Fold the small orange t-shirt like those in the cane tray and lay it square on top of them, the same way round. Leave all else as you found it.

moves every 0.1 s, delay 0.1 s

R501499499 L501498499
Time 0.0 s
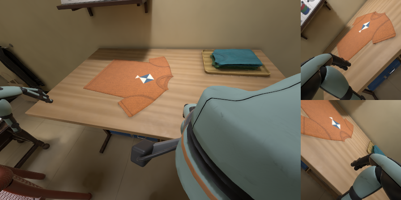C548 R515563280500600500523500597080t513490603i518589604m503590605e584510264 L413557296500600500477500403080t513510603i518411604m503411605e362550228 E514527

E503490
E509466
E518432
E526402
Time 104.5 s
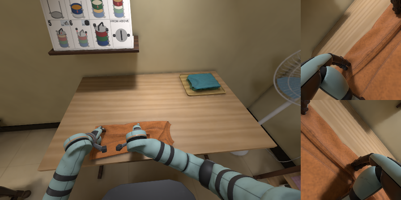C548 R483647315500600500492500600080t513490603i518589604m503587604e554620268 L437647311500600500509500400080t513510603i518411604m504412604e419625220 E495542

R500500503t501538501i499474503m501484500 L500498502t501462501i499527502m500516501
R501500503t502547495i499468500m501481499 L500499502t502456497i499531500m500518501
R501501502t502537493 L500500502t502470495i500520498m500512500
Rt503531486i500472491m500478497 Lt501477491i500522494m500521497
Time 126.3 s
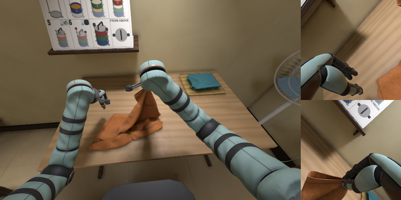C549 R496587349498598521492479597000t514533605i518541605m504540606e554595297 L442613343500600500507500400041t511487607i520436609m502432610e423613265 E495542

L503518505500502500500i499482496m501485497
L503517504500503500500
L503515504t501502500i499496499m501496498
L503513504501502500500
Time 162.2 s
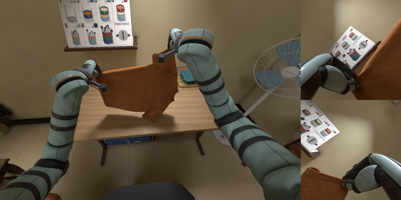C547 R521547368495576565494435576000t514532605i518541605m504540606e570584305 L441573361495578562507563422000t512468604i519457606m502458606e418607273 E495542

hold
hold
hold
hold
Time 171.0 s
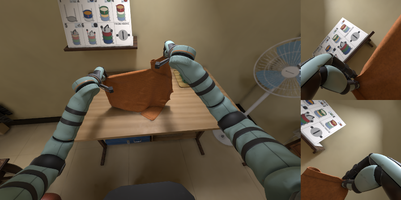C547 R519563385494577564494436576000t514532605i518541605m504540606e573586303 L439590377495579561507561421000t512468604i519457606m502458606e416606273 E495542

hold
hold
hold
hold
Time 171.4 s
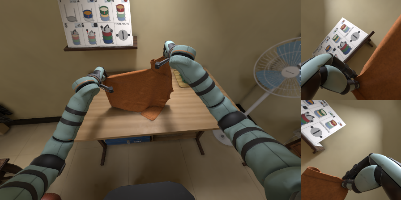C547 R519563385494577564494436576000t514532605i518541605m504540606e573586303 L439590377495579561507561421000t512468604i519457606m502458606e416606273 E495542

hold
hold
hold
hold
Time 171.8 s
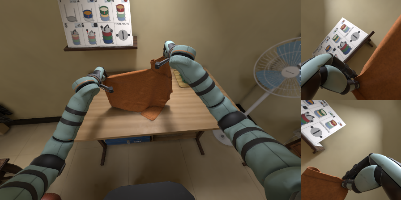C547 R519563385494577564494436576000t514532605i518541605m504540606e573586303 L439590377495579561507561421000t512468604i519457606m502458606e416606273 E495542

hold
hold
hold
hold
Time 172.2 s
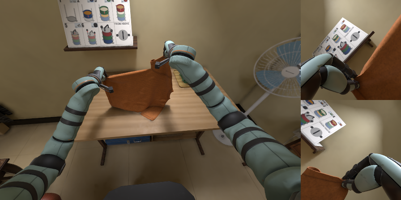C547 R519563385494577564494436576000t514532605i518541605m504540606e573586303 L439590377495579561507561421000t512468604i519457606m502458606e416606273 E495542

hold
R500498498
R500495495499500499500 L501495496499500500500
R500491492498500499500 L502491492497500500500
R499489490497500500500e498494503 L502488490496500500500
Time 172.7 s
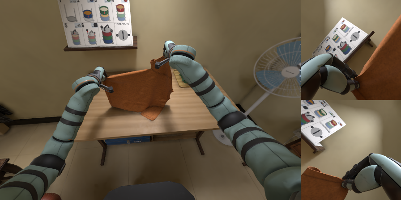C547 R519562385495577564493436577000t514532605i518541605m504540606e573585303 L440590376495579561507561421000t512468604i519457606m502458606e416606273 E495542

R499489489497500500500 L502488491496500500500
R499489490497500500500 L502489491496500500500
R499489490497500500500 L502490491496500500500
R499489490497500500500 L502489491497500499500
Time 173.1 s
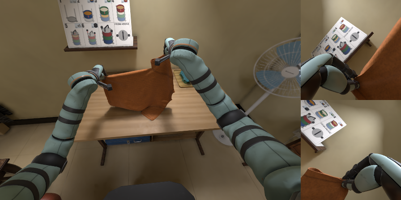C547 R519559381495580560493440579000t514533605i518541605m504540606e572584304 L440586373495583556507556417000t512468605i519457606m502458606e417605275 E495542

R499490490497500499500 L502489491497500499500
R500489490497500499500 L502489491496500500500
R500489490497500500500 L503489491496500500500
R499489490497500500500 L502489491496500500500
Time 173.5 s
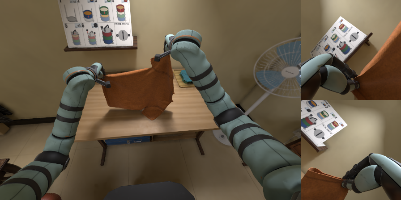C547 R518555377495582556493443582000t514533605i518541605m504540606e569582306 L441582369496586551507551414000t512468605i519457606m502458606e419604276 E495542

R499489490 L502489491496500500500
R499489490498501500500 L502490491497500500500
R499489490497501500500 L502490491497500500500
R499490490497500499500 L502489491496500500500
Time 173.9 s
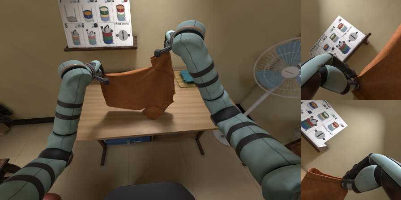C547 R518551373495585553493447584000t514533605i518541605m504540606e566581307 L442578365496588546507547412000t512469605i519457606m502458606e421603279 E495542

R500490491497500499500 L502489491496500500500
R500493494 L502493494
hold
hold
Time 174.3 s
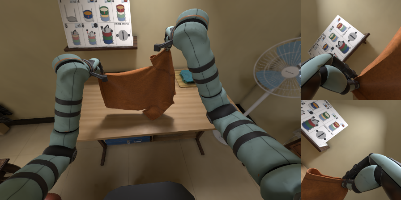C547 R517547370496587550493450586000t514533605i518541605m504540606e562579308 L443575362496591542507542410000t512469605i519457606m502458606e424601281 E495542

hold
hold
hold
hold
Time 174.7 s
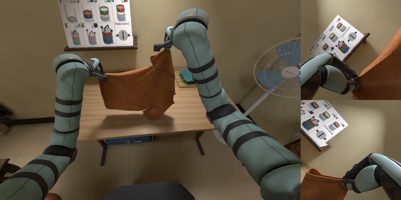C547 R517548370496587550493450586000t514533605i518541605m504540606e562579308 L443575362496591542507542410000t512469605i519457606m502458606e424601281 E495542

hold
hold
hold
R501489494502500501500 L500489495502500500500
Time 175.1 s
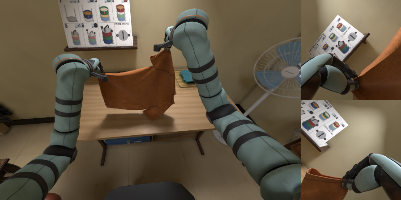C547 R517548370496587550493450586000t514533605i518541605m504540606e562579308 L443575362496591542507542410000t512469605i519457606m502458606e424601281 E495542

R501480489503500501500 L500480490504500500500e498496504
R501477486503500500500e498491504 L500477488504500500500e498495504
R501478486504500500500e498491503 L500478488504500500500
R502480486504500500500e497494502 L500480487505500500500
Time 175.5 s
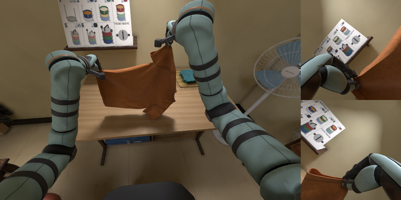C547 R518541366495585553493447585000t514533605i518541605m504540606e561577309 L443568359496589546507546412000t512469605i519457606m502458606e424600282 E495542

R501482486504500500500 L501483487505500501500
R501484486504500500500 L501485487504500501500
R502486485503500501500 L501486486504500500500
R502488484503500501500 L501488485505500500500
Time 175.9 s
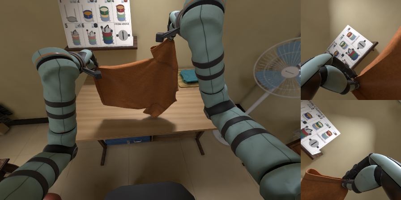C547 R518534361495581558493442581000t514533605i518541605m504540606e559575310 L443561355495585552507552415000t512468605i519457606m502458606e425600283 E495542

R501491484504500500500 L501491485505500500500
R501494484 L501494485504500500500
R502495484502500500500 L502495484
R502496483502500500500 L502496484502500501500
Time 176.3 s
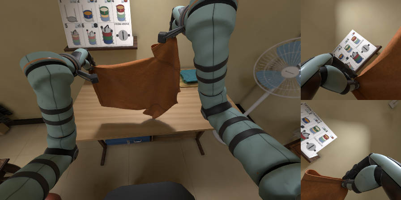C547 R519530355495579562493438578000t514533605i518541605m504540606e556576309 L443558349496581558507558419000t512468605i519457606m502458606e425601281 E495542

R502497483502500500500 L502496484502500501500
R501497482e492503498 L501497482502500500500
R502496482501501500500e494501499 L502497481502500500500
R502496481502501500500e491503498 L502497481502500500500e496503496
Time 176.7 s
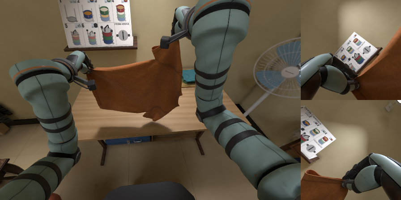C547 R519529348494577564493436577000t514532605i518541605m504540606e552578308 L444557342495580560506561421000t512468605i519457606m502458606e427604280 E495542

R502497480502500500500e486506496 L502497481502500500500e495503496
R501498480502500500500 L502498481502500501500e506506496
R501498482 L502498482502500500500e531511495
R502498488 L501498488e531509496
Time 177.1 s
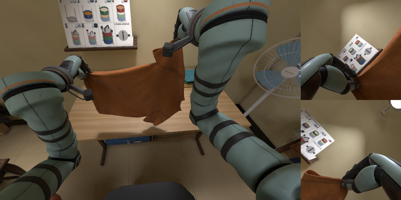C547 R520529340494575566494434574000t514532605i518541605m504540606e545580307 L445556334495577563506563423000t512468605i519457606m502458606e428606278 E495542

Le513503498
hold
hold
hold
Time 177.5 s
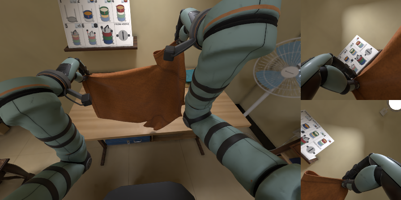C547 R520528338494575566494433574000t514532605i518541605m504540606e540580305 L445556331495577564506564423000t512468605i519457606m502458606e436608277 E495542

hold
R500499497
hold
R500498498
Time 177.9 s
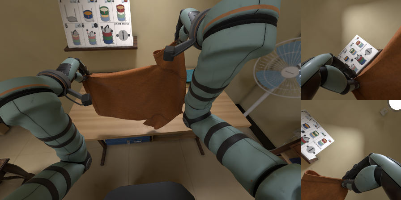C547 R520529338495575566494434574000t514532605i518541605m504540606e540580305 L445556331495577564506564423000t512468605i519457606m502458606e436608277 E495542

hold
hold
hold
B498500500
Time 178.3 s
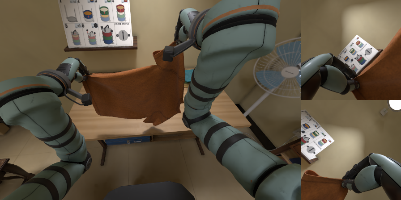C547 R520529338495575566494434574000t514532605i518541605m504540606e540580305 L445556331495577564506564423000t512468605i519457606m502458606e436608277 E495542

B489500500
R501498497501500500500 B474500500
R501496492 B461500500
B455500500
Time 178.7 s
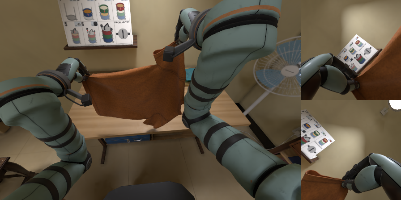C548 R520529337495575566494434575000t514532605i518541605m504540606e540580302 L445557330495578563506563423000t512468605i519457606m502458606e437608273 E495542

B459500500
B470500500
hold
hold
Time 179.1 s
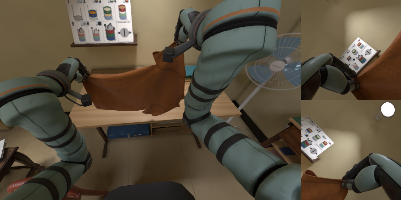C546 R520527338494573568494432573000t514532605i518541605m504540606e541581310 L445555332495576565506565424000t512468605i519457606m502458606e436608281 E495542

hold
hold
hold
hold
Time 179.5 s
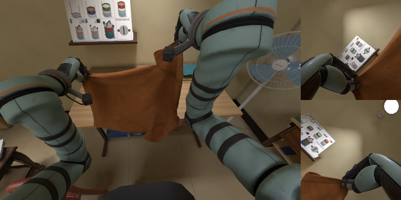C547 R520529338495575566494434575000t514532605i518541605m504540606e542580303 L445557331495578563506563423000t512468605i519457606m502458606e436608274 E495542

hold
hold
hold
hold
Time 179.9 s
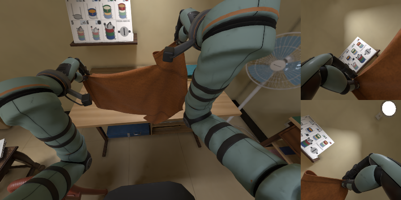C547 R520528338495574567494433574000t514532605i518541605m504540606e541581306 L445555332495577564506564424000t512468605i519457606m502458606e436608278 E495542

hold
R500506496500500500500 L501506497500500500500
R500516496499500500500 L501515498499500500500e508514483
R501520498498500500500 L501520499498500500500e520517479
